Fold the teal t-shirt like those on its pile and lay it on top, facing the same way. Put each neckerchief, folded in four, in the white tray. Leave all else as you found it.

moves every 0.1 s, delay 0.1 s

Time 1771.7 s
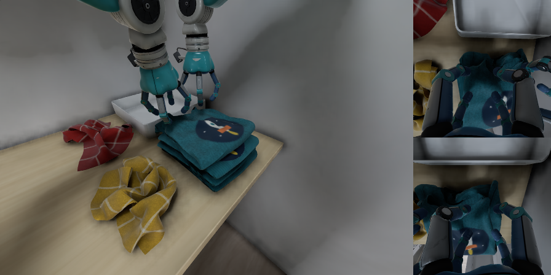C536 R496542360503600498600497504056t500465623i535500623m500534623r465500623e550453328 L478542339506596529496471596056t500535623i535500623m500465623r466500623e436467267 E472536

R500500499 L500500499
R500502499 L500502499
R500505499 L500504499
R500507499 L500506500
R500509500e497504499 L500507500
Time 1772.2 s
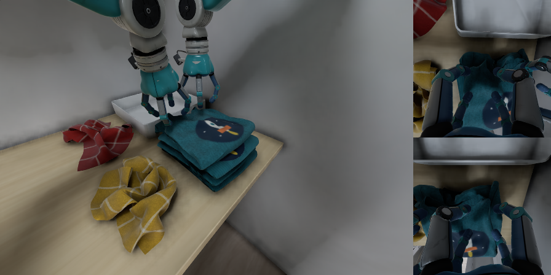C536 R496544360503600498600497504056t500465623i535500623m500534623r465500623e549454328 L478544339506596529496471596056t500535623i535500623m500465623r466500623e436468267 E472536

R500509500 L501507499
R500509500 L501508499
R500510500 L500508500
R500509500 L500507500
R500508499 L500506499
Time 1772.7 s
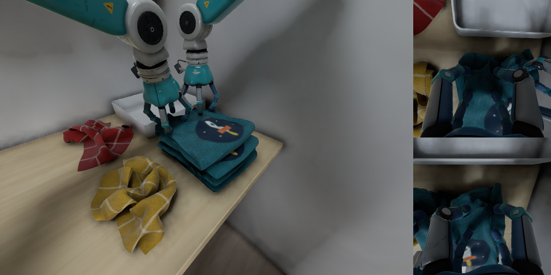C536 R496550360503600498600497504056t500465623i535500623m500534623r465500623e547458328 L478549339506596529496471596056t500535623i535500623m500465623r466500623e437471267 E472536

R500506499 L500505499
R501503499 L500503499
R501501499
hold
hold
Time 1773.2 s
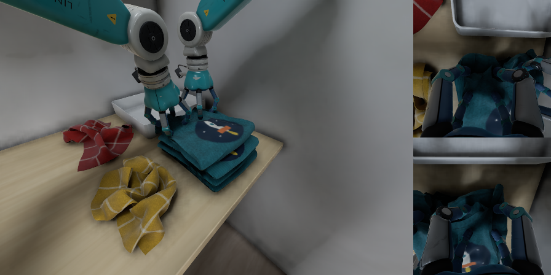C536 R496553360503600498600497504056t500465623i535500623m500534623r465500623e547461328 L478551339506596529496471596055t500535623i535500623m500465623r466500623e438473267 E472536

R500498500
hold
hold
R500494499 L500495499
R500490499 L500490499
R501485499 L500484499
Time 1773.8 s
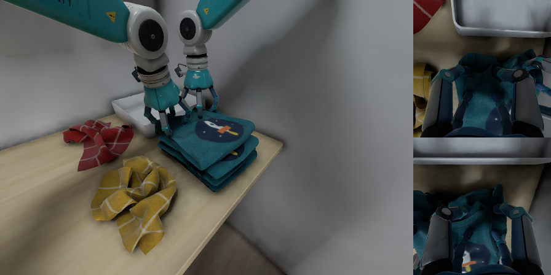C536 R496552360503600498600497504056t500465623i535500623m500534623r465500623e547460328 L478550339506596529496471596055t500535623i535500623m500466623r466500623e438473267 E472536

R501482498 L501480499
R501479498 L501479498
R501479498 L501479496
R502479498 L502480494498500500500
R503480496501500500500 L504482491496500499500
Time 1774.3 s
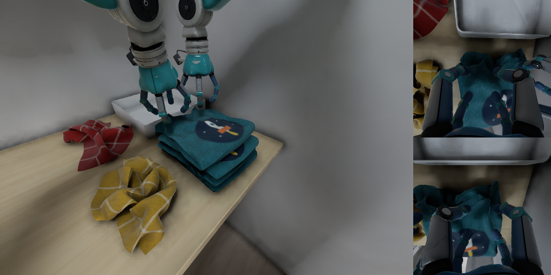C536 R496542360503600499600497504056t500465623i535500623m500534623r465500623e549454328 L478540338506596529496472596055t500535623i535500623m500466623r466500623e435466267 E472536

R505481492502500499500 L506483487496500499500
R506482489502500498500 L507484484496500499500
R506483487501500498500 L508486482496500499500
R507486487501500499500e505482496 L508489482497500499500
R507490489501500499500e504485496 L507492485498500499500
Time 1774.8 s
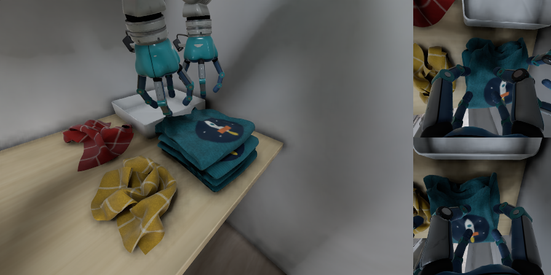C536 R499533355506600501600494504056t500465623i535500623m500534623r465500623e553445327 L481533330507597521495479598055t500535623i535500623m500466623r466500623e433459266 E472536

R505492491e504492498 L505494489498500499500
R503495495 L503496494
hold
hold
L500499499
Rt500504500i495500500m500497501r505500500 L500499498t500496500i496500500m500504500r503500500
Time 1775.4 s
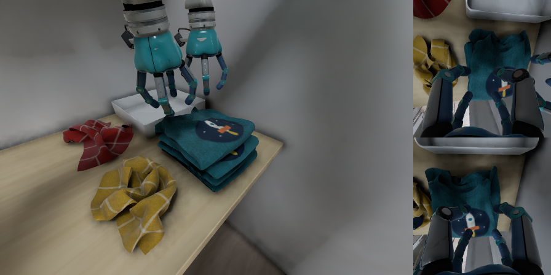C536 R501531352506600502600494503056t500465623i535500623m500534623r465500623e555440326 L483531326508598519495481598055t500535623i535500623m500466623r466500623e431456265 E472536

R499498497t500505500m500496501 L497499495500500501500i494500499m500506499r506500499
R498498495t500505500i495500500m500495500r505500500 L492499492499500501500t500488496i481500494m500519494r519500494
R497497492t500503499i495500499m500495499r505500499 L488500488498500502500t500497499i495500499m500505499r505500499
R496497490t500509497i487500496m500487496r513500496 L484501484498500502500t500502501i503500501m500496501r496500501
R496497488t500501500i499500500m500499500r501500500 L482502482498500502500i508500503
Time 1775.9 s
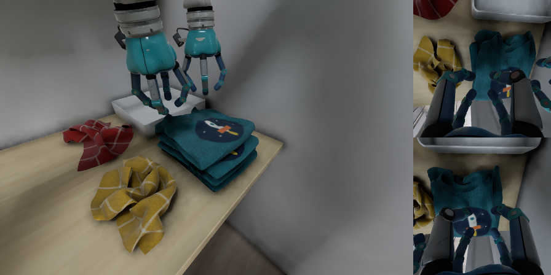C536 R500530351506600502600494503045t500471623i529500623m500530623r471500623e555440325 L480531323507598518496483598034t500526621i523500620m500478620r478500620e428455265 E472536

R495497487t500498501i503500501r497500501 L480504480497500503500t500499502i501500502m500498502r498500502
R495496487 L480506480497500502500t500495499i492500498m500508498r508500498
R495496487 L480508481498500502500t500497500i497500500m500502500r502500500
R495496487 L480511482498500502500t500492498i490500497m500510497r510500497
R495497487 L482512482498500501500t500501500i502500501m500498501r498500501
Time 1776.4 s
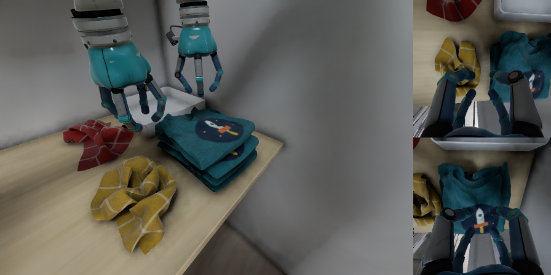C536 R497529344506600502600494504043t500471623i528500623m500528623r472500623e553437324 L468535313503599514496486599037t500526623i524500622m500475622r475500622e418452261 E472536

R495497488 L483513484498500501500i503500501
R496497489 L485514486t500504501
R497497492 L489511489499500501500t500501501
R498497494 L493507492
R499498496 L497503496
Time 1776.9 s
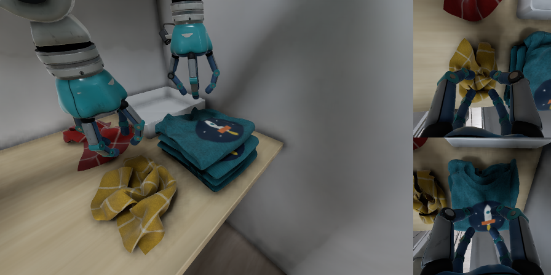C536 R494528339506600502600494503044t500471623i529500623m500528623r471500623e551436323 L460542305501599511497489599039t500527623i526500623m500474623r474500623e410454259 E472536

L499501498
hold
hold
L498500501499503501500
L494502502499506501500
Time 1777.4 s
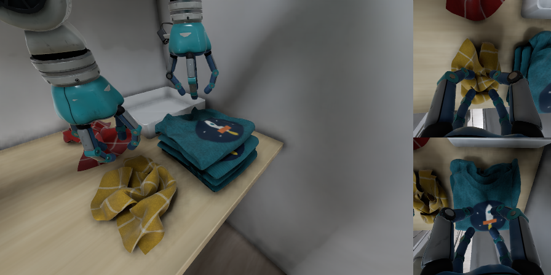C536 R494528338506600502600494504044t500471623i529500623m500528623r471500623e551435323 L459544304501599511497489599039t500527623i526500623m500474623r474500623e410454258 E472536

L491505502498509501500
L489507503498512502500
L487510504498514502500
L486511504497516502500
L486512504497516502500
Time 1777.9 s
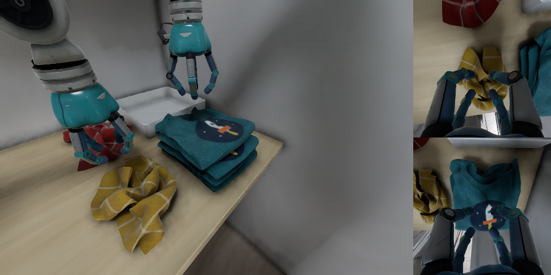C536 R494528338506600502600494504044t500471623i529500623m500528623r471500623e551435323 L453548306500600507516493598039t500527623i526500623m500474623r474500623e408458258 E472536

L487513504497516502500
L487514504497517502500
L486514504498517501500
L486515503499516499500
L487517504499516499500
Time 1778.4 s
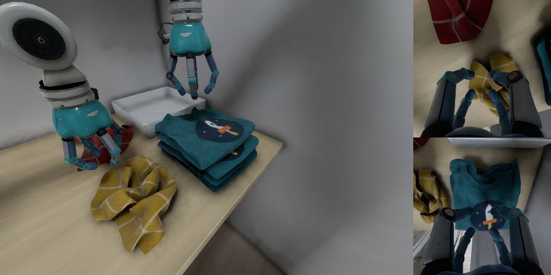C536 R494528338506600502600494504044t500471623i529500623m500528623r471500623e551435323 L446556309498600502546499589039t500527623i526500623m500474623r474500623e407466258 E472536

L491519503499514499500
L496520501499510500500
L499519500500505500500
L500517500500502500500
L500514500
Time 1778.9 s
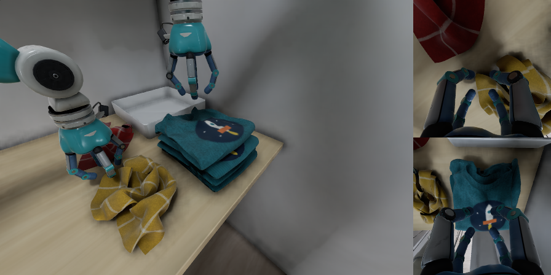C536 R494528338506600502600494504044t500471623i529500623m500528623r471500623e551435323 L441567310500600500564500577039t500527623i526500623m500474623r474500623e408475258 E472536

L500510500
hold
L501500499
hold
Lr499500501
Lt500496500i496500500m500503500r502500501
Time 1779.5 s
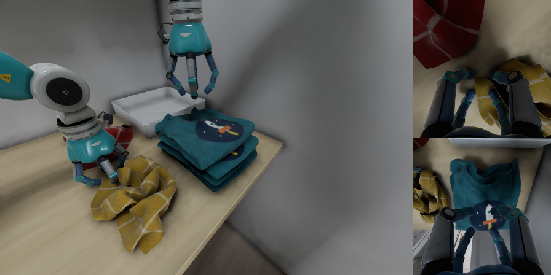C536 R494528338506600502600494504044t500471623i529500623m500528623r471500623e551435323 L441572311500600500564500577039t500526623i526500623m500474623r474500622e409479258 E472536

Lt500495500m500504500r503500501
L501499498t500495500i495500500r504500500
L501500498t500495500i495500500m500504500r504500500
L501500499t500495500i495500500m500504500r504500500
L501500498t500495500i495500500m500504500r504500500
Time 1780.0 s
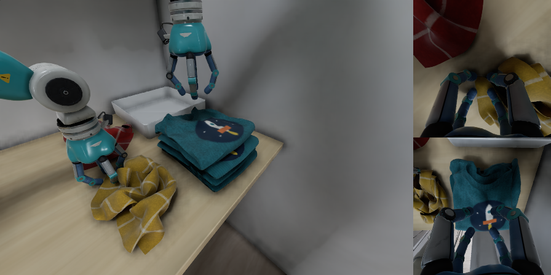C536 R494528338506600502600494504044t500471623i529500623m500528623r471500623e551436323 L442572310500600500564500577028t500520623i521500623m500478623r478500623e409479258 E472536

L501500498t500495500i495500500m500504500r504500500
L501500498t500495500i495500500m500505500r504500500
L501500498t500495500i495500500m500505500r504500501
L502500498t500495500i494500500m500505500r504500501
L502500498t500495500i494500500m500506500r505500500
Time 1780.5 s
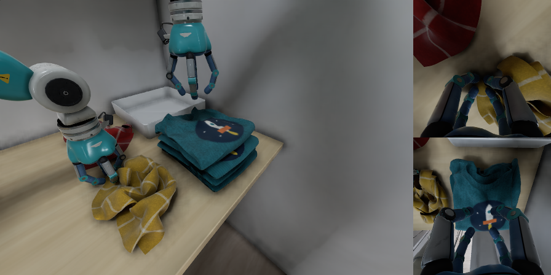C536 R494528338506600502600494504044t500471623i529500623m500528623r471500623e551436323 L442571310500600500564500576016t500512623i515500624m500482624r483500623e409479258 E472536

Lt500495500i494500500m500506500r505500500
L502501498t500495500i493500499m500507499r506500500
L502501498t500495500i493500499m500507499r505500500
Lt500494500i492500499m500508499r506500500
Lt500493499i491500500m500503498r507500499
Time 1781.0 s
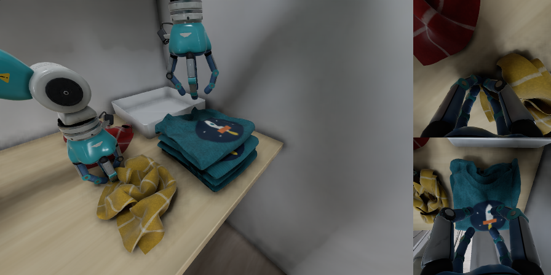C536 R494528338506600502600494504044t500471623i529500623m500528623r471500623e551436323 L443571310500600500564500576007t500506624i509500625m500486625r488500624e409479258 E472536

Lt500497498i490500500m500503498r508500499
Lt500491495i485500495m500513494r511500494
Lt500479486i475500479m500525485r526500482
Lt500470477i464500462m500534472r537500467
Lt500467473i461500456m500535468r540500462
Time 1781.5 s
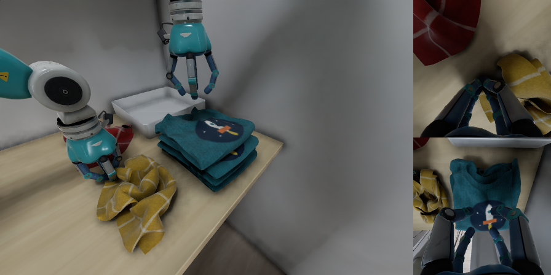C536 R494528338506600502600494504044t500471623i529500623m500528623r471500623e551436323 L442571310499600500564500577000t500506625i505500626m500494621r490500625e409478258 E472536

Li462500459
Li463500461m500532471r539500463
Lt500468474
hold
L500499497
L499494496e498493500
L498488496
L497482496
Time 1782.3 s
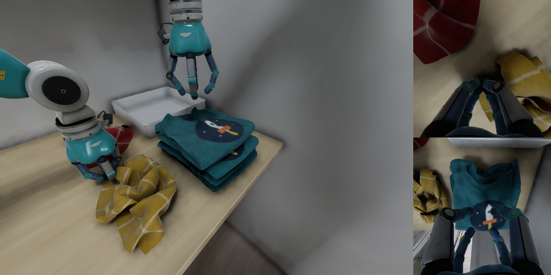C536 R494528338506600502600494504044t500471623i529500623m500528623r471500623e551435323 L443570309500600500564500576000t500505625i504500624m500496621r491500624e408477258 E472536

L496478495
L494476493
L494475492
L494476491
L494478490
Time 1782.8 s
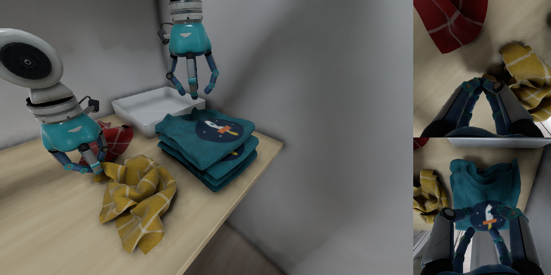C536 R494528338506600502600494504044t500471623i529500623m500528623r471500623e551436323 L440559306500600500564500576000t500505625i504500624m500496621r491500624e403468256 E472536

L493480490
L494485492
L496489494
L498493496
hold
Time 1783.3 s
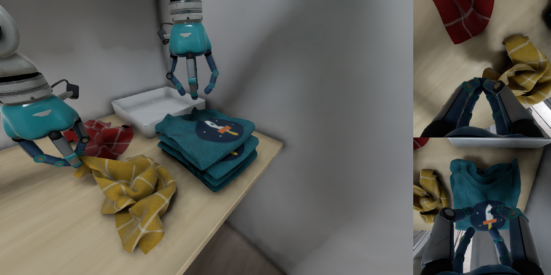C536 R494528338506600502600494504044t500471623i529500623m500528623r471500623e551436323 L436550302500600500564500576000t500505625i504500624m500496621r491500624e397461252 E472536

hold
hold
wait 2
R500498498t500501500i498500500m500498500r502500500 L497495496500499500500
R499498497t500506498i491500497m500491497r509500497 L492491492
R497499495t500503499i496500499m500496499r504500499 L487486488500498500500
